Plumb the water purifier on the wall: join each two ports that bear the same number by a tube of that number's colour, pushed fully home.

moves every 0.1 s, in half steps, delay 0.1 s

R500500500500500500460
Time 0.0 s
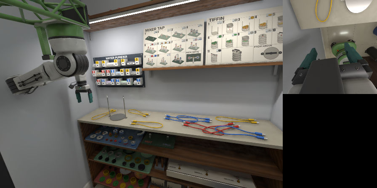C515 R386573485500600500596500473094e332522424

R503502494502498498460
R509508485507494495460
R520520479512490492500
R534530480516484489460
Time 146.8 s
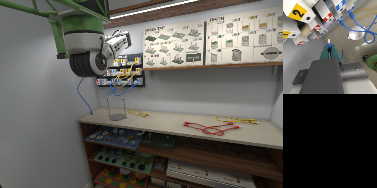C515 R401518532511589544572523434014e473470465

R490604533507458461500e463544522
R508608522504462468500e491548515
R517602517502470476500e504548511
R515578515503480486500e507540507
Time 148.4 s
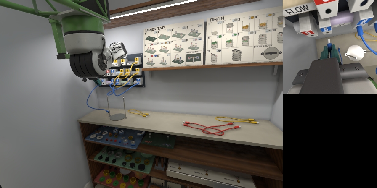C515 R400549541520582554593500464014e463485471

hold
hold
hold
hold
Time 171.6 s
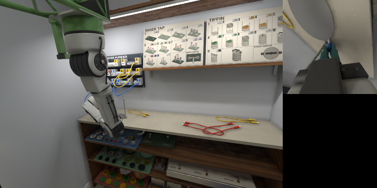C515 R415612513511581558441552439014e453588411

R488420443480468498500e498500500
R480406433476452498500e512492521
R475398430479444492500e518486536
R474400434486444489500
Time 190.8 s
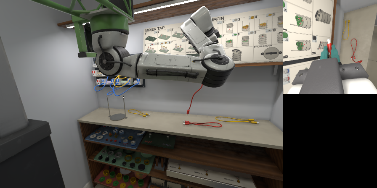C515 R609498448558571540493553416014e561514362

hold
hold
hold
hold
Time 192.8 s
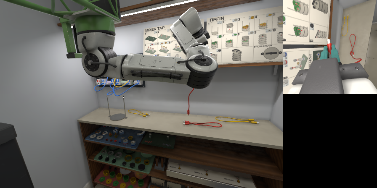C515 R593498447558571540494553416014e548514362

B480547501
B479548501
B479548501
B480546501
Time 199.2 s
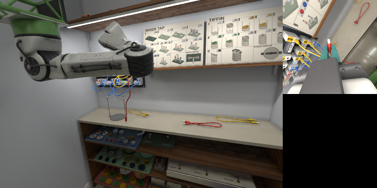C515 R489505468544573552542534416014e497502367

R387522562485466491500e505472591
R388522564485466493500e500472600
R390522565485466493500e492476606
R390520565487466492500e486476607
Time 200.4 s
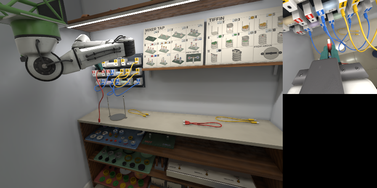C515 R417514508523582552590503457014e479483434

R401486559496490499500e420480579
R414488557498494500500e425484565
R428490558500496500500e431488554
R445494557500496500500
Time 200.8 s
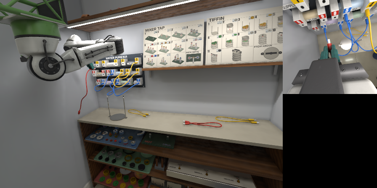C515 R396511520520583551593500463014e462479451

R456502559
R472512562
R487520561
R506532552
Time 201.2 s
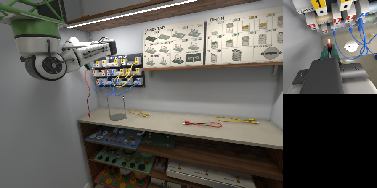C515 R388513533520584551593500464014e450479459

R521542541e501522504
R538548525
R549546509
R551538497
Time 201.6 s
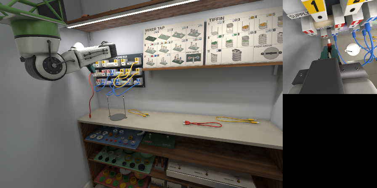C515 R395523541520583552593500464014e452486460

R551526491
R541516489e532508480
R528508491e523502484
R513502494e510496492
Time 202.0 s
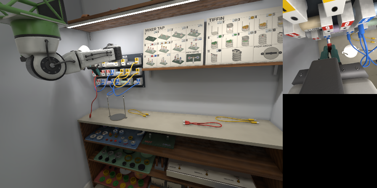C515 R403527539519583552593500464014e458489456

Re503496496
R500498500
hold
hold
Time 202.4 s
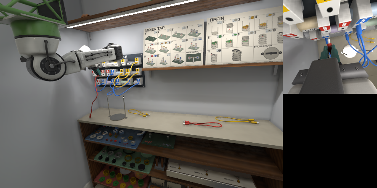C515 R404527539520583552593500464014e459488455

hold
hold
R502500513496500501500
R505498525491500502500
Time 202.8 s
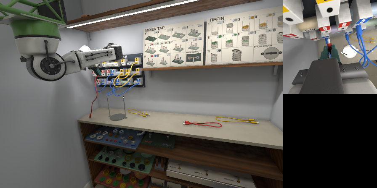C515 R404528539520584551593500464014e459488455

R507498528493500503500
R508498522498500502500
R505500515
R504500509
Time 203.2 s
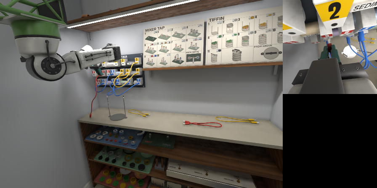C515 R405527545518586548593500464014e456489458

R504498509
R506498511
R507500516
R510500520
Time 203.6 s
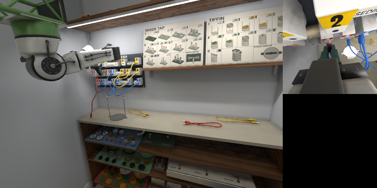C515 R406527547518586547593500464014e455489458

R514500525500500500500
R516498525500500500500
R519498530
R522498533506500499500
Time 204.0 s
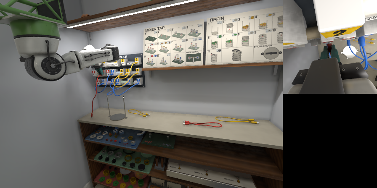C515 R407527548517588544594499465014e453489459

R521498530
R518498526509502498500
R509500516511502496500e505496497
R502500509513502494500
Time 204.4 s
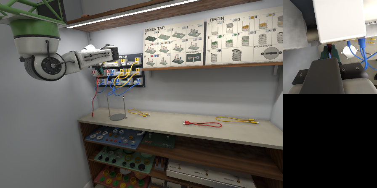C515 R407527549516589543594500465014e452489460

R503500507
hold
R505500507
hold
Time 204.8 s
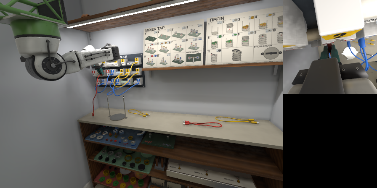C515 R407527549518587546593500464014e454488459

hold
hold
hold
hold
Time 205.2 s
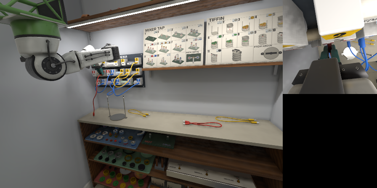C515 R407527549518587546593500464014e454488459

hold
hold
hold
hold
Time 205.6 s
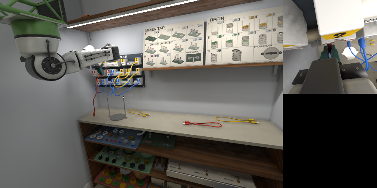C515 R407527549518587546593500464014e454488459

hold
hold
hold
hold
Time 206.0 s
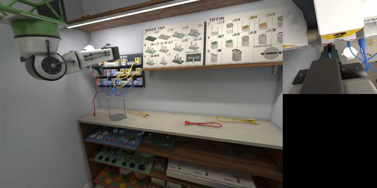C515 R407527549518587546593500464014e454488459

hold
hold
hold
hold
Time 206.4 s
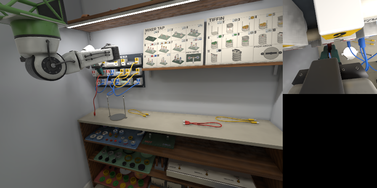C515 R407527549518587546593500464014e454488459

R500500500500500500500
hold
hold
hold
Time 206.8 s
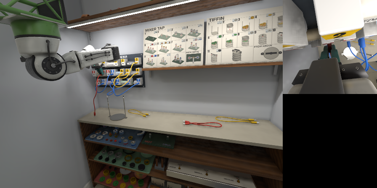C515 R407527549518587546593500464014e454488459

hold
hold
hold
hold
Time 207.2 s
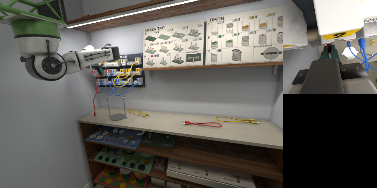C515 R407527549518587546593500464014e454488459

R500500500500500500510
R500500500500500500508
hold
hold
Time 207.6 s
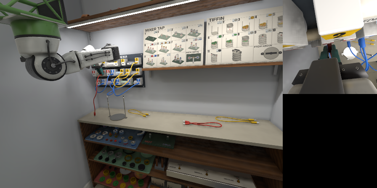C515 R407527549518587546593500464024e454488459

R498496498500500500510
R494480489499492494500
R488460477494484487500
R485458471488472477500
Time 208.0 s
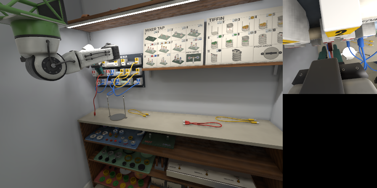C515 R406525548519586547595497468021e454487459

R483468470484460466500
R480486466483454462500e481460503
R475500461483454460500e486466499
R468516451483454460500e488474500
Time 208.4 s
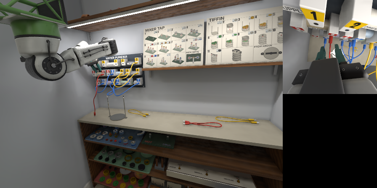C515 R402520541527586544596471498034e451479458

R462526444483452460500e487482502
R459538437483452462500e487488504
R455550437485454463500e482494509
R454564440483454462500e473502515
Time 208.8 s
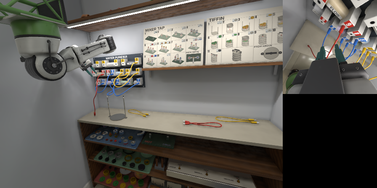C515 R393528527537581546574445538034e447475459

R457576447483454460500e468510520
R467588457483454460500e463520524
R476598465481456460500e460530527
R483608472481456458500e456538528
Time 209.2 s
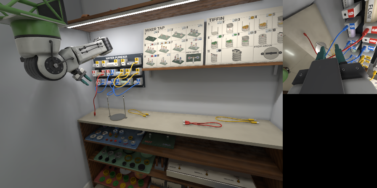C515 R386546517544574550537434565034e439479464

R486612475483456458500e454544528
R486614479483456458500e450548527
R485612481483456460500e442552526
R483612483483456460500e439552523
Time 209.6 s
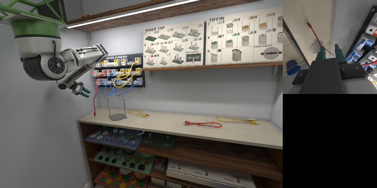C515 R383571513549566557493438578034e428489470

R481612484483454460500e441558519
R480610488481454460500e453582513
R481606492481454462500e471592505
R484600499482456464500e482598497
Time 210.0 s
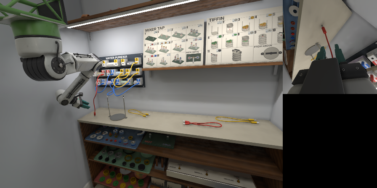C515 R379595510547560565450457575034e418505473

R489590506484460466500e496596489
R498570512488470475500e509580485
R507546518493480484500e517552487
R507520516495490493500e514524492
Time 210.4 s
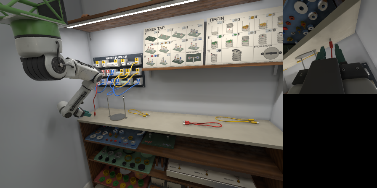C515 R378610512543557571427475564034e418522470

R505506507498496498500e509512496
Re502504498
hold
hold
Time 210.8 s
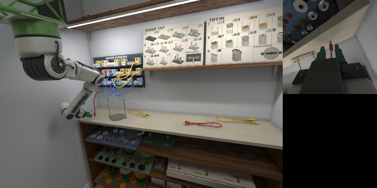C515 R379611513542557571426477563034e419523470

hold
hold
R510502514502500502500e515512495
R520504526504502503500e531524488
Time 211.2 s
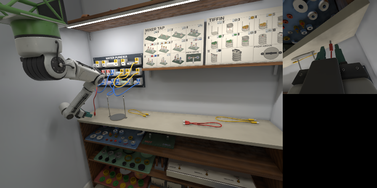C515 R379611514542557571426476562034e421524469

R526504533504502503500e538530483
R524504533504500503500e534528482
R523504527e527524485
R517502517502500500500e518516489
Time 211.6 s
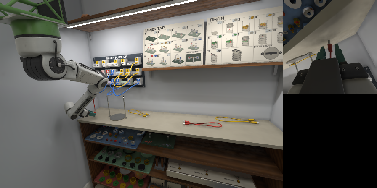C515 R384612521541556572427473563034e428529466

R508500510e509508496
hold
hold
R500498500500500500467
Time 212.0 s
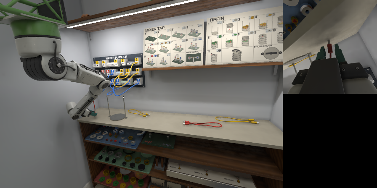C515 R386612523541555572427473563034e429531465

hold
hold
hold
hold
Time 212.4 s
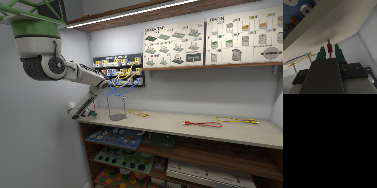C515 R386612523541555572427473563034e429530465

hold
hold
hold
hold
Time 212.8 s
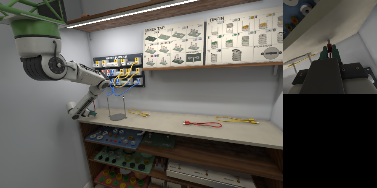C515 R386612523541555572427473563015e429530465

hold
hold
hold
R490486486509506504500e506522489
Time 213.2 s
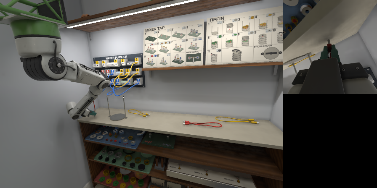C515 R386612523541555572427473563014e429530465

R482476474521512510500e506548479
R478478463534520517500
R480480457542526524500
R477468449541528532500
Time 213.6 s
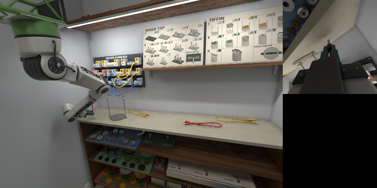C515 R382608517545547576437456564014e430538462

R478454445534530537500
R483450452524526535500
R487454463517520530500e498486510
R488462475510512522500e475408556
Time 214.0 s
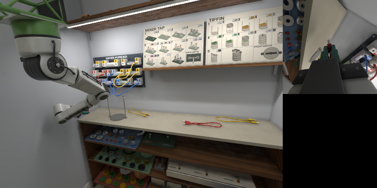C515 R378598505548543576467428561014e429546458

R493468484505510517500e461380566
R498468487503510515500e479422537
R499472486502510513500e493458517
R497472485502510513500e493460515
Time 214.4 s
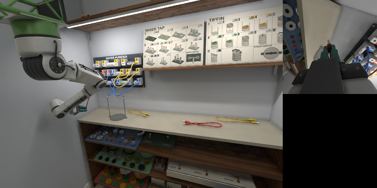C515 R377593502548545575479423560014e425530466

R494470487503508515500e491456515
R491450482503514525500e499444514
R488420477505524540500e516430511
R489400482505528550500e527410507
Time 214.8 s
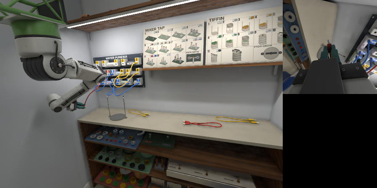C515 R375583499547551572497420560014e424520469

R491400492504530552500e532400502
R493406507504530552500e533388496
R494410519503532551500e531382488
R496418534503532551500e535388478
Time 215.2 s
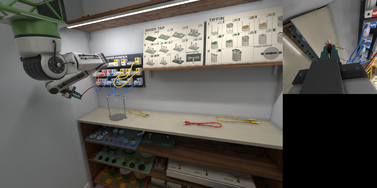C515 R373563498539566564540425553014e430499470

R497424548504532552500e542422473
R500436563505532550500e550468475
R502442578507534548500e544500482
R505456593509534549500e535522488
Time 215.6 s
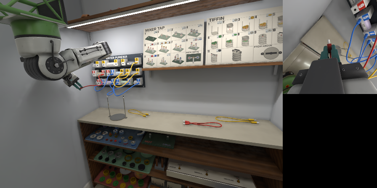C515 R373548510527578557576446537014e439483465

R509466605511536547500e527546495
R513480612512538545500
R519494616513540541500
R525508606515542539500e499554506
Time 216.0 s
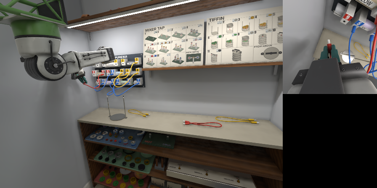C515 R374541532515581556596475510014e444491464

R532524589515544537500
R542532557514544533500
R551536522511542529500e525548486
R548532507508532520500
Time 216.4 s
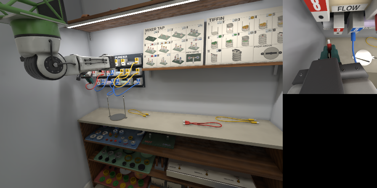C515 R382546548512580559597502477014e444502465

R537524511504520511500
R522512512501510504500
hold
hold
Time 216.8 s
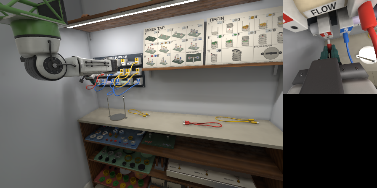C515 R389550550514579560593510464014e448508463

hold
hold
hold
hold
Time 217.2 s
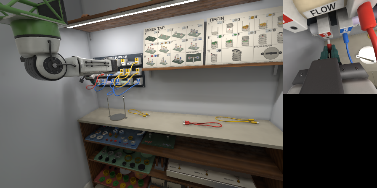C515 R389550550514579560593510464014e448508463

R501500504
R504498509
R506498513
R505498517
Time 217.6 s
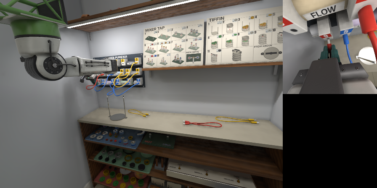C515 R389550552514579560593510464014e448508463

R506500520
R508500520
R514500523500500500500
R516498523498500502500e498488502
